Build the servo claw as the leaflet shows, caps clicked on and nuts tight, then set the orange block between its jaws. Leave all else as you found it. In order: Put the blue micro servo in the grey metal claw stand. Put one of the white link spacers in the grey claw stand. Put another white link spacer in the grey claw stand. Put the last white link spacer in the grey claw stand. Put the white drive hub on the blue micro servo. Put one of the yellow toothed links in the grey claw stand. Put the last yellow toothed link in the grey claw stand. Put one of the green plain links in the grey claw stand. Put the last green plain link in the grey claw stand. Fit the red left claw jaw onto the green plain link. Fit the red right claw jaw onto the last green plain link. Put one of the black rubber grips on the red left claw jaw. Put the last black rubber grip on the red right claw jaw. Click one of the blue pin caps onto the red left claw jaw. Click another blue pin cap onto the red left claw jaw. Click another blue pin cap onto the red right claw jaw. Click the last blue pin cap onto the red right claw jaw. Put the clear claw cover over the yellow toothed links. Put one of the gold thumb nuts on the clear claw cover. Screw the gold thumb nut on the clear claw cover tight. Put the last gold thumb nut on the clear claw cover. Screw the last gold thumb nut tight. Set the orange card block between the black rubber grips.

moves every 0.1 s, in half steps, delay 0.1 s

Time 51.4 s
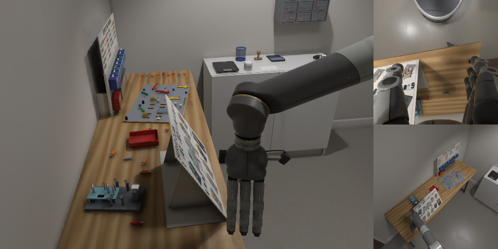C529 R530640400500600500487500401152t500408676i530590678m500590678r470590678e622538390

hold
R500496500
R500488500e500488500
R500476500e500474500
R500464500e500464500
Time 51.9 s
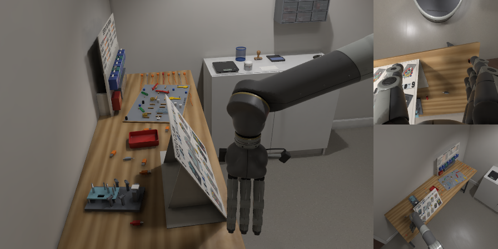C529 R530637400500600500487500401152t500408676i530590678m500590678r470590678e622535390

R500456500e501460499
R500448500e503458500
R500454500e501458501
R501456501e500458500
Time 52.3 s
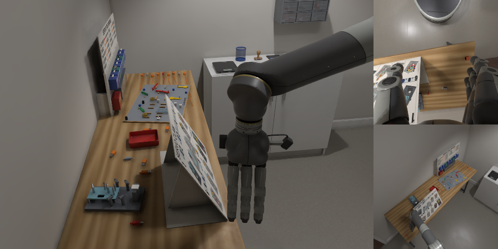C529 R530627400500600500487500401152t500408676i530590678m500590678r470590678e623528389

R500460500e500460500
R499462499e500460500
R500462500e499460499
R500460500e500460500
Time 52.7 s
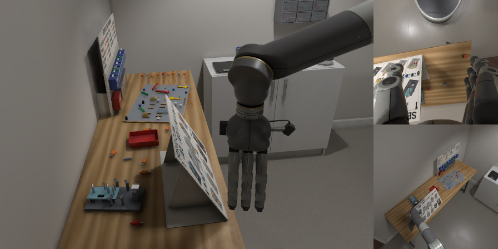C529 R530617400500600500487500401152t500408676i530590678m500590678r470590678e623517389

R500460500e500460500
R501460501e500460500
R500458500e500460500
R500462500e500460500
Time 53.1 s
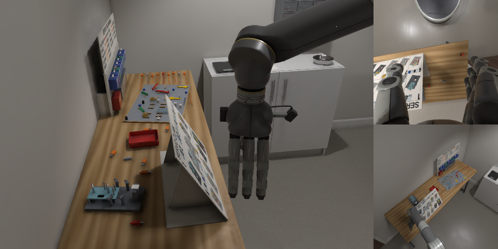C529 R530608401500600500487500401152t500408676i530590678m500590678r470590678e623508389

R500462500e500460500
R500460500e500460500
R500462500e500460500
R500470500e497460500
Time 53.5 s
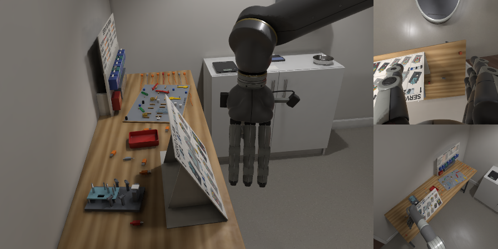C529 R530601400500600500487500401152t500408676i530590678m500590678r470590678e623501389

R500482500e496470501
R500492500
hold
hold
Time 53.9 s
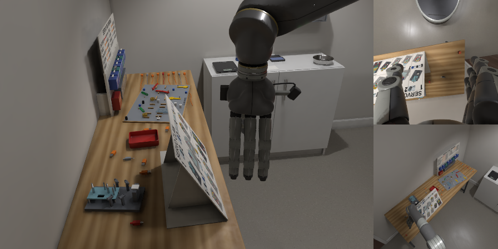C529 R530597400500600500487500401152t500408676i530590678m500590678r470590678e622495390

hold
hold
hold
B501500495
B503500487
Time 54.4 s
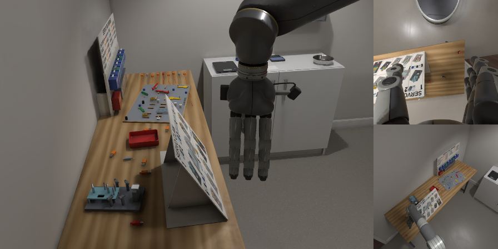C529 R530597401500600500486500401152t500408676i530590678m500590678r470590678e622495390

B504500478
R500500503 B506500470
B507500462
R500500503 B509500454
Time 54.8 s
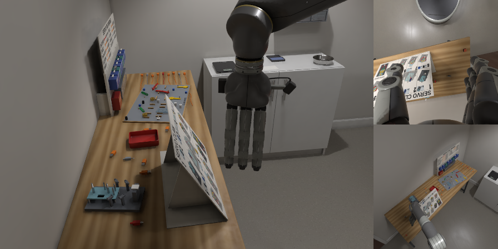C529 R530597411500600500479500402152t500408676i530590678m500590678r470590678e621495392

B510499447
B511499441
B512499437
R501498501 B514499432
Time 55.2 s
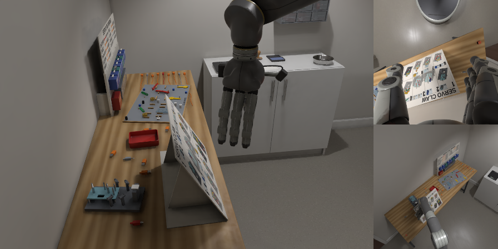C529 R533597438500600500460500408152t500408676i530590678m500590678r470590678e619495403

B515499427
B515499423
R501500501 B515499421
B515499420
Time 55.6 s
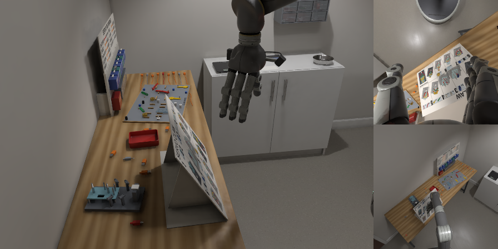C529 R543597469500600500440500420152t500408676i530590678m500590678r470590678e618495415

B516499419
B516499419
B515499421
B515499424
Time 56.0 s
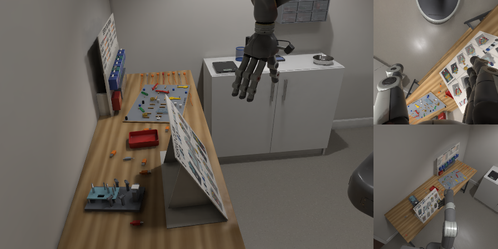C529 R559597495500600500424500435152t500408676i530590678m500590678r470590678e620495424

B514499426
B513499430
B513499435
B512499441
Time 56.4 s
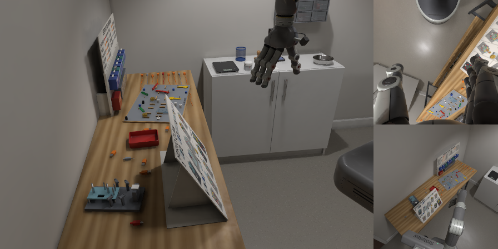C529 R581597517500600500412500453152t500408676i530590678m500590678r470590678e625495435

B510499447
R499500499 B509499454
B508499461
B506499469
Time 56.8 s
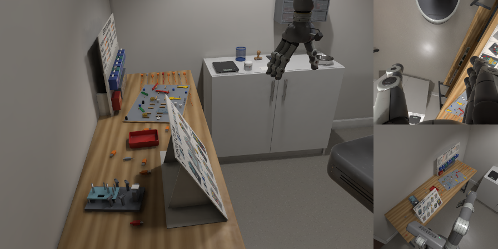C529 R599597530500600500405500468152t500408676i530590678m500590678r470590678e629495442

R499500499 B504499478
B503499486
R496498498
R497500500 B503499499
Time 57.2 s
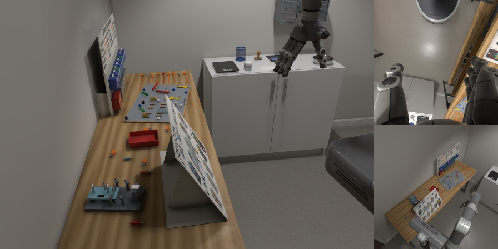C529 R606597534500600500404500474152t500408676i530590678m500590678r470590678e632495445

B509499500
R501500501 B517499501
B524500503
B531500504
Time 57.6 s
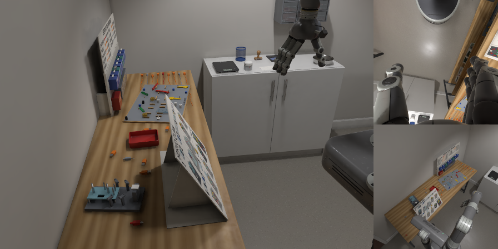C529 R605597539500600500403500474152t500408676i530590678m500590678r470590678e631495448

B538500503
B544500503
B549500503
B554500502
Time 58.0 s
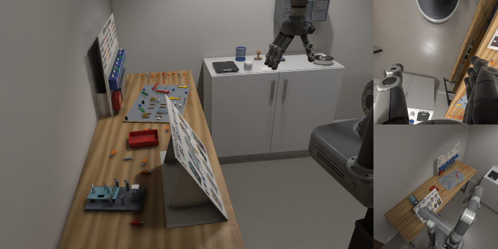C529 R599597559500600500403500474152t500408676i530590678m500590678r470590678e625495469

B558500502
B562500502
B566500502
B569500502
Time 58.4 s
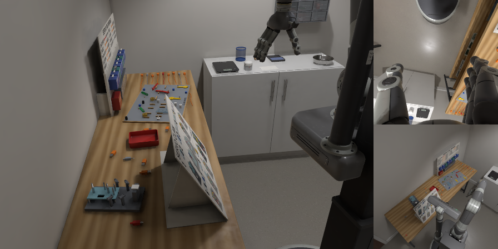C529 R593597582500600500403500474152t500408676i530590678m500590678r470590678e620495489

B570501502
B570501502
B570500500
B570500499
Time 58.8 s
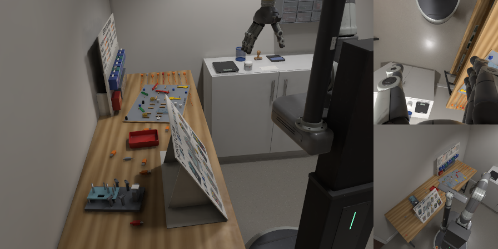C529 R584597611500600500404500474152t500408676i530590678m500590678r470590678e612495518

B568500500
B566500500
B563500500
B560500500
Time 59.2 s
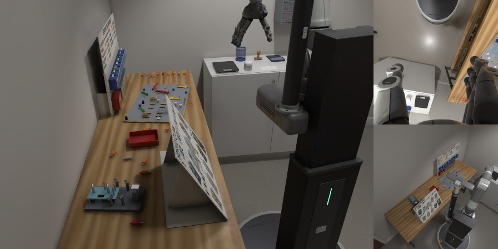C529 R576597644500600500404500474152t500408676i530590678m500590678r470590678e602495554

B555500500
B550500500
B545500500
B538500500
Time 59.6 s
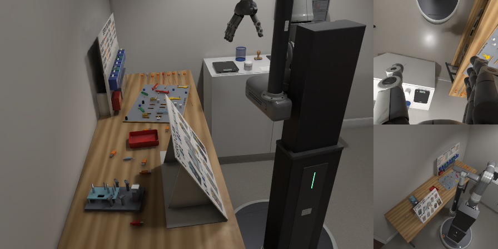C529 R571597664500600500404500474152t500408676i530590678m500590678r470590678e597495572

B532500500
B526500500
B518500500
B511500500
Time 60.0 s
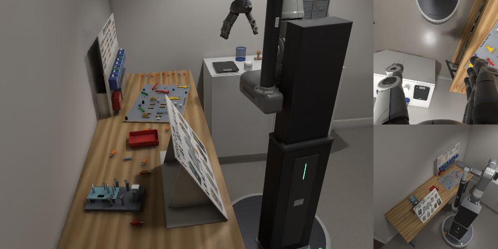C529 R567597676500600500404500474152t500408676i530590678m500590678r470590678e593495586

hold
B501500503
B502500510
B504501519
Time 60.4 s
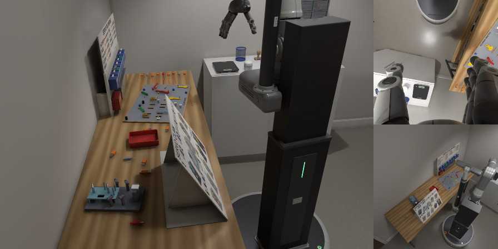C529 R564597678500600500404500472152t500408676i530590678m500590678r470590678e592495589

B505501527
R497500500 B506501535
B508501542
B509501549
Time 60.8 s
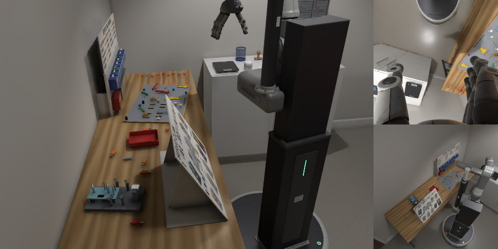C529 R552597676500600500407500464152t500408676i530590678m500590678r470590678e588495590

B511501555
R499500499 B512501561
B513501566
B513501569
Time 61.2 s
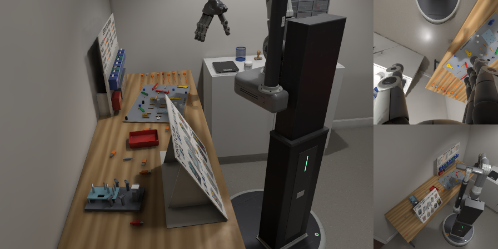C529 R528597670500600500415500448152t500408676i530590678m500590678r470590678e580495591

B514501573
B515502577
B515502580
R499500499 B515502579
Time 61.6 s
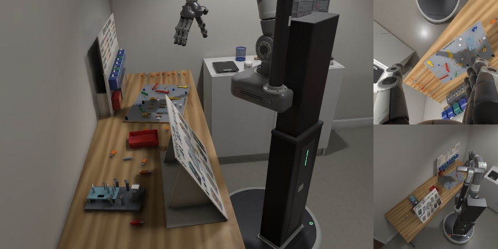C529 R499597655500600500429500429152t500408676i530590678m500590678r470590678e568495591

B515502580
B516502580
B516502580
B515502577
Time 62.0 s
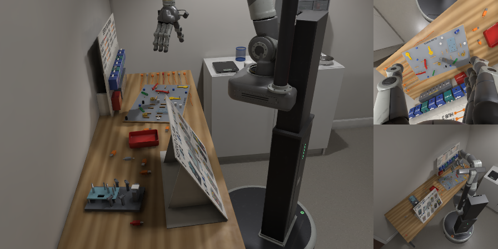C529 R473597632500600500449500414152t500408676i530590678m500590678r470590678e555495587

B514502575
B513502572
B513502568
B512502564
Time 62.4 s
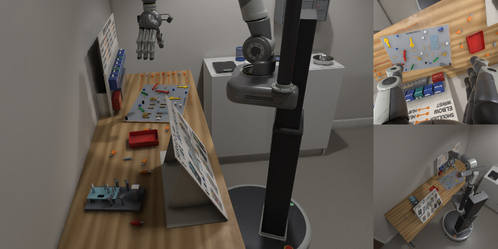C529 R454597606500600500470500405152t500408676i530590678m500590678r470590678e545495581

B511502559
R501500501 B510502553
B509501546
R500500503 B507501540
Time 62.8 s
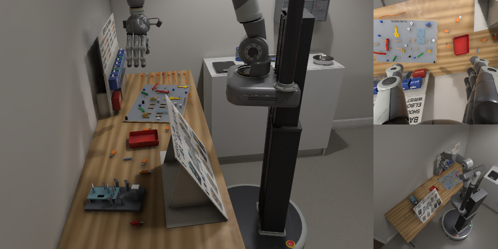C529 R444597583500600500487500401152t500408676i530590678m500590678r470590678e537495574

B506501534
B504501527
B503501519
B502501512
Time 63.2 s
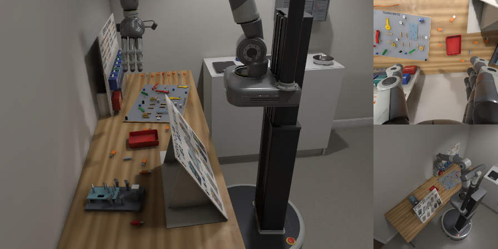C529 R441597571500600500497500400152t500408676i530590678m500590678r470590678e534495570

R500500503
R500500503
hold
hold
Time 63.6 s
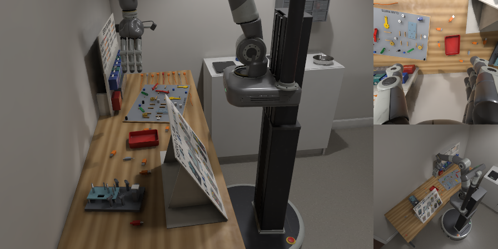C529 R440597570500600500498500400152t500408676i530590678m500590678r470590678e533495569

hold
hold
hold
R499508484t500506500i500494500m500494500r500494500 B500500500
R497518465t500512500i500488500m500488500r500488500
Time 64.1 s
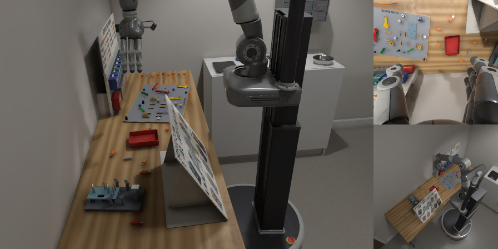C529 R440597570500600500498500400152t500408676i530590678m500590678r470590678e533495569

R495528442i500489500m500489500r500489500
R495536426t500505501i500499500m500499500r500499500
R494544413t500498499i500499499m500499499r500499499
R493548403500502500500t500500499
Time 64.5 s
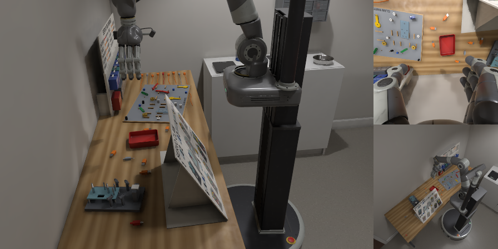C529 R439603558500600500498500400137t500419677i530579679m500579679r470579679e530496567

R493550401t500502499
R490550401t500507501i500497501m500497501r500497501
R493548401499500501500t500517503i500491502m500491502r500491502
R493548401t500501500i500500501m500500501r500500501
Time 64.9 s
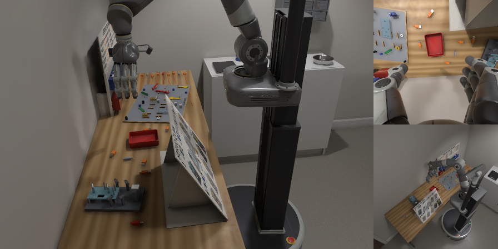C529 R438614536501600501497501400134t500420676i530578678m500578678r470578678e521500562

R493548401i500502499m500502499r500502499
R491550402
R491548402499502501500t500496499i500502499m500502499r500502499
R491548402
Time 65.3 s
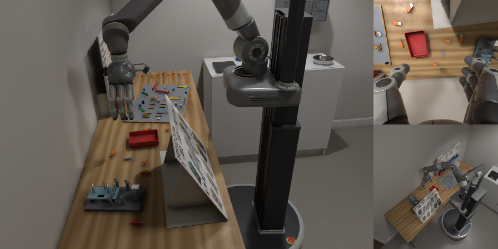C529 R436625514501600501496501400131t500422677i530576678m500576678r470576678e511506553

R491548402
R491550402
R491550402
R491548402
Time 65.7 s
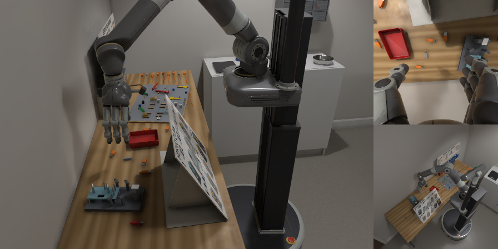C529 R434638490501600501495501400133t500421676i530577678m500577678r470577678e500519538

R491548402
R491548402499502501500
R491548405
R492546409
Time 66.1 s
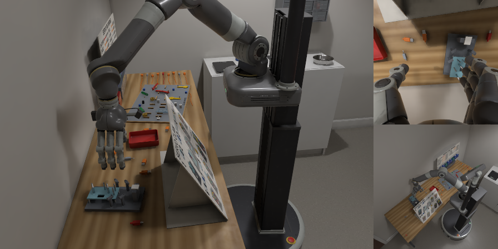C529 R433647470501600501495501400133t500421676i530577678m500577678r470577678e495529528

R493538425
R492530442497500503500
R494518462
R497510476
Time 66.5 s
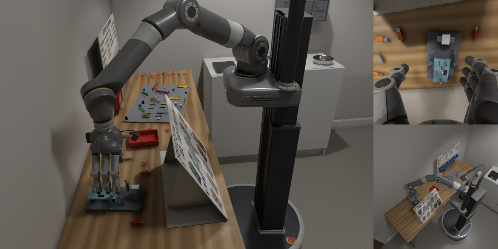C529 R431657452501600501494501400133t500421676i530577678m500577678r470577678e492544515

R496506487
R499504493
R499502496
R500500497
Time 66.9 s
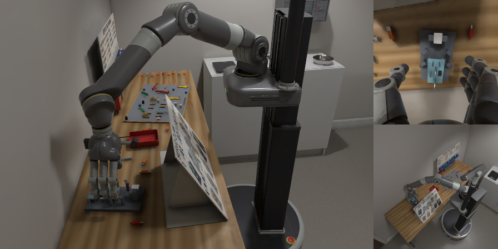C529 R431658449500600500494500400133t500421676i530577678m500577678r470577678e492546514

hold
hold
hold
R500514500
R500528500
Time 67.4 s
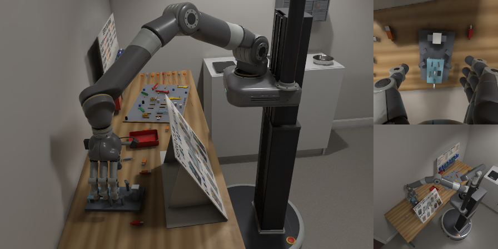C529 R431658449500600500494500400133t500421676i530577678m500577678r470577678e492547514

R500542500
R500546500
R500548500
R497544500
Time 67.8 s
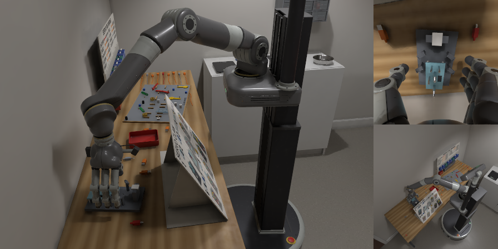C529 R431666449500600500494500400133t500421676i530577678m500577678r470577678e490551513

R499536501
R500526500
R501518501
R500514500
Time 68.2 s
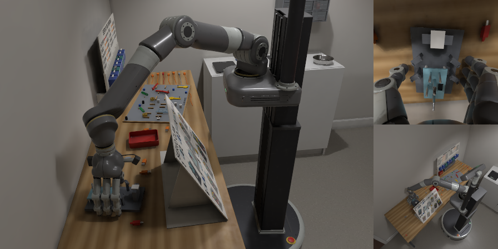C529 R431675449500600500494500400133t500421676i530577678m500577678r470577678e489557511

R500510500
hold
hold
Rt500505500i500496500m500496500r500496500
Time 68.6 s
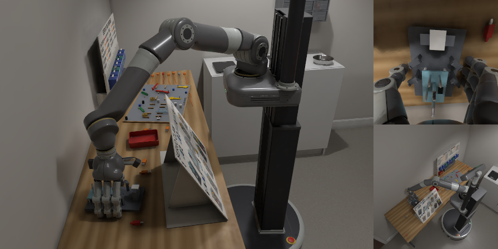C529 R431677448500600500494500400133t500421676i530577678m500577678r470577678e488557511

Rt500506500i500495500m500495500r500495500
Ri500495500m500495500r500495500
Ri500495500m500495500r500495500
Ri500495500m500495500r500495500
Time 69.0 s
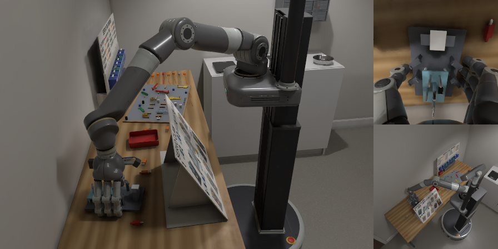C529 R431677448500600500494500400123t500426676i530572678m500572678r470572678e489557511

Rt500502500i500495500m500495500r500494500
Rt500503499i500494500m500494500r500494500
Rt500503499i500494500m500494500r500494500
Rt500504499i500494500m500494500r500494500
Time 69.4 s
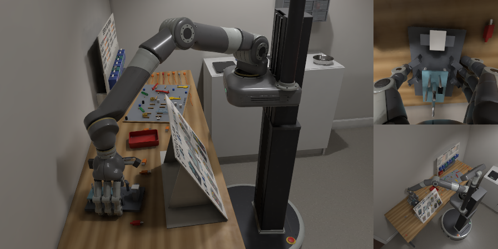C529 R431677448500600500494500400116t500428676i530567678m500567678r470567678e488557511

Rt500504500i500494500m500494500r500494500
Rt500504500i500494500m500494500r500494500
R501500501t500500501i500498501m500498501r500498501
R510500505501494501500t500511502i500494501m500494501r500494501
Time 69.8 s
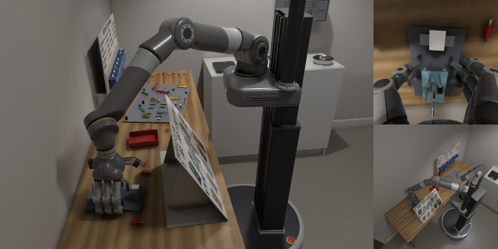C529 R431677448500600500494500400109t500430675i530563678m500563678r470563678e488557511

R517500506500486500500t500523501i500488501m500488501r500488501
R521502508501482499500t500530499i500482500m500483500r500483500
R522502509501482499500i500480500m500482500
R528502510501482499500t500527499i500478500
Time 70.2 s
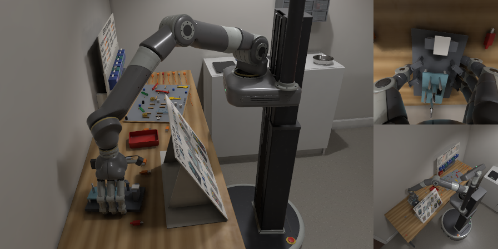C529 R433676449499600499503499400106t500434676i530565678m500563678r470561678e489555512

R531502510501480499500
R532502508501478499500
R534502507501478499500
R531502507501480499500
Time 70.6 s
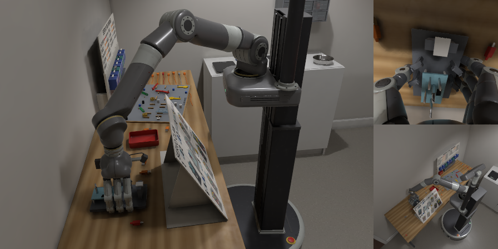C529 R437676451499600499517499401106t500433676i530565678m500563678r470560678e490551514

R527502505503484497500
R524502505503488497500
R520502504501490499500
hold
